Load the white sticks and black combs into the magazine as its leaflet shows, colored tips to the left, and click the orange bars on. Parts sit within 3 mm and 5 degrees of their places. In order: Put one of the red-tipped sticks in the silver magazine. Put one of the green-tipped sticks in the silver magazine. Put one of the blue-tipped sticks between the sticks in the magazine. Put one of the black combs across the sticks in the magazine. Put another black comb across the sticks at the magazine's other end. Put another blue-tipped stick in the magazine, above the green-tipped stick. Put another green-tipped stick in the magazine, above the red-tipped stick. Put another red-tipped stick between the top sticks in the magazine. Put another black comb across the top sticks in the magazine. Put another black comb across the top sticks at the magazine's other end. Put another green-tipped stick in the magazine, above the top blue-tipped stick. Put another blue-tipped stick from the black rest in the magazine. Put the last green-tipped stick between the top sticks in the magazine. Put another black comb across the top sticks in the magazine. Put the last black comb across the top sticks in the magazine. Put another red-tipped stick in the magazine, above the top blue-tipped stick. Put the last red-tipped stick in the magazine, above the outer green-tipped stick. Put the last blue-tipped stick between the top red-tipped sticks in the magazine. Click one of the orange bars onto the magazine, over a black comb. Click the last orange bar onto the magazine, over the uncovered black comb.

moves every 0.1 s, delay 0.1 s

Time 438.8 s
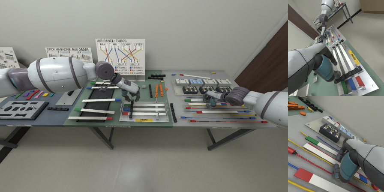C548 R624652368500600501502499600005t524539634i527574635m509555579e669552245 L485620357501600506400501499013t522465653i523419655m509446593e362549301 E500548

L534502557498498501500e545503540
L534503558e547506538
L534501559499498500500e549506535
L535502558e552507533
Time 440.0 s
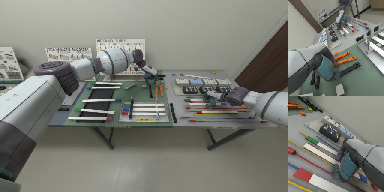C548 R624652368500600501502499600005t524539634i527574635m509555579e668552245 L516632408499600500400499495013t522465653i523418655m509446593e414560330 E500548

L500505500
L500501500500500500500
L500501500
hold
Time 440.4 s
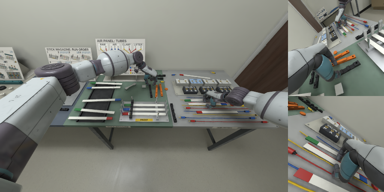C548 R624652368500600501502499600005t524539634i527574635m509555579e668552245 L516634409499600500400499494013t522465653i523418655m509446593e414561330 E500548

hold
hold
L501507500
L501514501
L501522500e505510499
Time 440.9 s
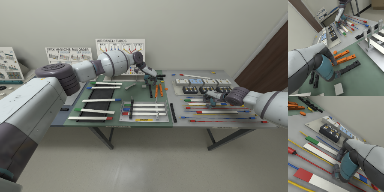C548 R624652368500600501502499600005t524539634i527574635m509555579e668552245 L516636409499600500400499495013t522465653i523418655m509446593e414562330 E500548

L501525501500501499500e505511499
L501524501
L500521501
L500513501
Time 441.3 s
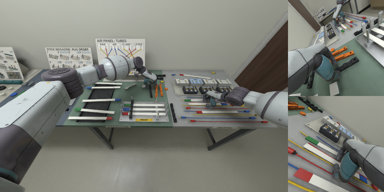C548 R624652368500600501502499600005t524539634i527574635m509555579e668552245 L516645409500600500400500496013t522465653i523418655m509446593e416566329 E500548

L500509500
hold
L500502500
hold
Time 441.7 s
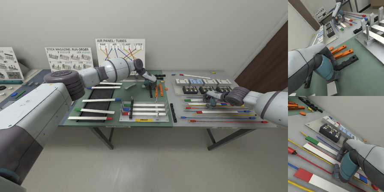C548 R624652368500600501502499600005t524539634i527574635m509555579e668552245 L516647409500600500400500496013t522465653i523419655m509446593e417569329 E500548

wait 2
Rt502508496i501494498
L500502501
hold
Li499499500
hold
Lt499501500
hold
Lt499498500i500503500
Lt500496500i501505500
hold
Lt500496500i501506500
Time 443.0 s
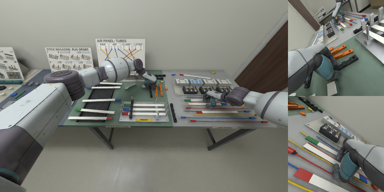C548 R624652368500600501502499600005t524539633i527574635m509555579e668552245 L516647409501600500400501496009t521463653i523421655m509446593e417569329 E500548

Lt500497500i500505500
Lt500497500i500506500
Lt500501500i500502499
Lt500497499i501506498m500500499
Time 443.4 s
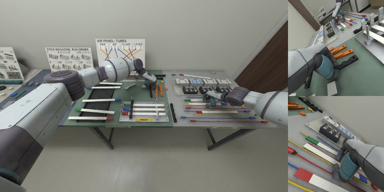C548 R624652368500600501502499600005t524539633i527574635m509555579e668552245 L516647409501600500400501495005t521461653i524424656m509446593e417569329 E500548

Lt501492498i502509497m500501496
Lt501488497i502511497
Lm500500496
Li501511497m500500496
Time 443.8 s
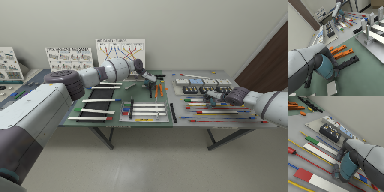C548 R624652368500600501502499600005t524539633i527574635m509555579e668552245 L516647409501600500400501495003t521460653i524426655m509446589e417569329 E500548

Lm500500496
Lm500500496
hold
Lm500500496
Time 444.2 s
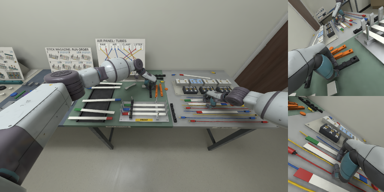C548 R624652368500600501502499600005t524539633i527574635m509555579e668552245 L516647409501600500400501496003t521460653i524427655m509446585e417569329 E500548

L500499500
L500496500t502488497m500500496
L500487501
L501478501m500499498
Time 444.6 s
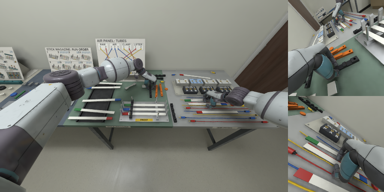C548 R624652368500600501502499600005t524539633i527574635m509555579e668552245 L516646408500600500400500496003t521460653i524427655m509446580e417568329 E500548

L501468500e493480503
L501462497e491477502
L502457491e486474501
L504455483e481475498
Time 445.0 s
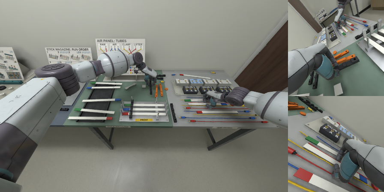C548 R624652368500600501502499600005t524539633i527574635m509555579e668553245 L516633408500600501400500495003t521459653i524426655m509445579e414562330 E500548

L505457472e476474496
L507459462e474474494
L508468453e473477492
L509479447e474482491
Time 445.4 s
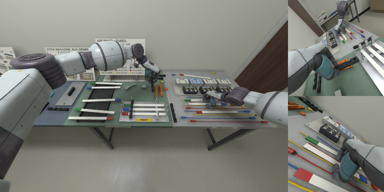C548 R624652368500600501502499600005t524539633i527574635m509555579e668552245 L518616395500600501400500495003t521459653i524426655m509445579e405551329 E500548

L510490442e477487491
L511497440e479490491
L511501440e482492492
L510504444499501499500e486494493
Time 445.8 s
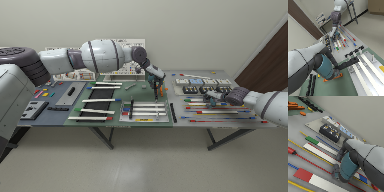C548 R624652368500600501502499600005t524539633i527574635m509555579e668552245 L521612372500600501400500495003t521459653i524426655m509445579e395544325 E500548

L509510455e491499495
L506515469e495503497
L503520483
L501517494
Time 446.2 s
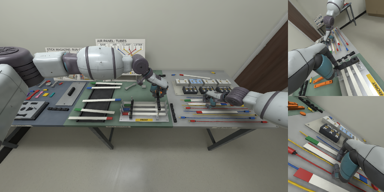C548 R624652368500600501502499600005t524539633i527574635m509555579e668552245 L524617356501600501400501496003t521459653i524426655m509445579e391543323 E500548

L501510499
hold
hold
hold
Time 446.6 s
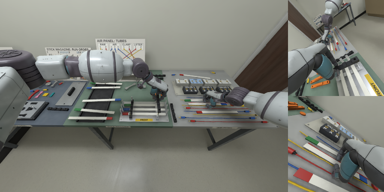C548 R624652368500600501502499600005t524539633i527574635m509555579e668552245 L524620355501600500400501496003t521459653i524426655m509445579e391546323 E500548

hold
L500501501
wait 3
L500502501499500500500
L500504501498500500500
L500506501497500500500
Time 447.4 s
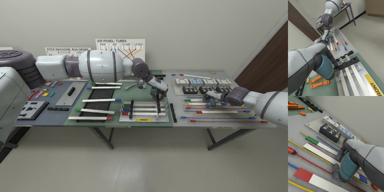C548 R624652368500600501502499600005t524539633i527574635m509555579e668552245 L524620355501600500400501496003t521459653i524426655m509445579e391546323 E500548

L500506501497500500500
L500507502497500500500t503489497i502510497m500499499
L500508502
L500509501
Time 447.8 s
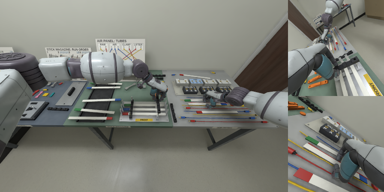C548 R624652368500600501502499600005t524539633i527574635m509555579e668552245 L524623355501600496400501496003t521459653i524426655m509445579e392548323 E500548

L500508500499500500500
L500507500
L500505501
hold
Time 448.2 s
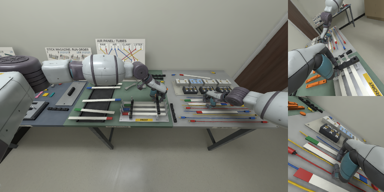C548 R624652368500600501502499600005t524539633i527574635m509555579e668552245 L524626355501600495400501496004t522459653i524426655m509444578e392551323 E500548

L501502500
L501501500
hold
hold
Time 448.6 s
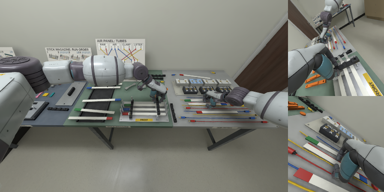C548 R624652368500600501502499600005t524539633i527574635m509555579e668552245 L524627355501600495400501496004t522459653i524426655m509444578e393551323 E500548

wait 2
L500502500
L500504500
L500507500e500500500
L500510500e500502500
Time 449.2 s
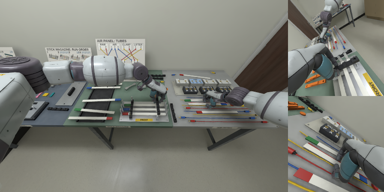C548 R624652368500600501502499600005t524539633i527574635m509555579e668552245 L524627355501600495400501496004t522459653i524426655m509444578e392552323 E500548

L500513500e501505500
L500516500e501508500
L500517500e502508500
L500517500
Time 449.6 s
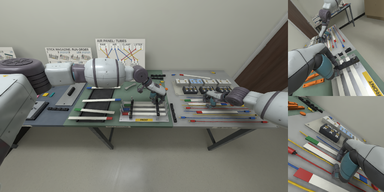C548 R624652368500600501502499600005t525539633i527574635m509555579e668552245 L524632355501600495400501496004t522459653i524426655m509444578e393553323 E500548

L501515500
L500515500
L500512500
L500509500
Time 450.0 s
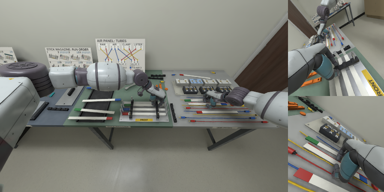C548 R624652368500600501502499600005t525539633i527574635m509555579e668552245 L524638355501600495400501496004t521459653i524426655m509444578e394557323 E500548

hold
hold
hold
Lt502494499i501505499
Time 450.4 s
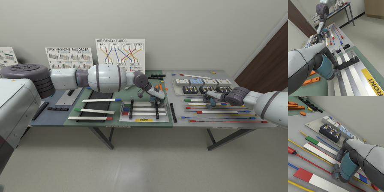C548 R624652368500600501502499600005t525539633i527574635m509555579e668552245 L524640355501600495400501496005t521460653i525425656m509444578e394558323 E500548

Lt501500500i500501500
Lt500501500i500499500
hold
Lt500501500i500499500
Lt500501500
Lt500504500i499497500
hold
Lt500502500i499497500m500501502
Lt501499500i500498499m500500502
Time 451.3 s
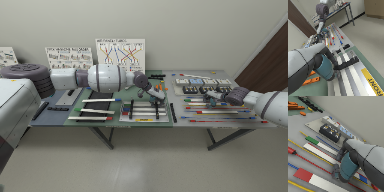C548 R624652368500600501502499600005t525539633i527574635m509555579e668552245 L524640355501600495400501496011t521464653i524422655m509444578e394558323 E500548

Lt500499500m500501509
Lm500501506
Lm500501509
Lm500500507
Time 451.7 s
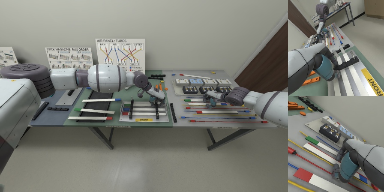C548 R624652368500600501502499600005t525539633i527574635m509555579e668552245 L524640355501600495400501496010t521464653i524420655m509446585e394558323 E500548

hold
hold
R501501499 L501492501t500503500i499497500
R501497499 L501482501
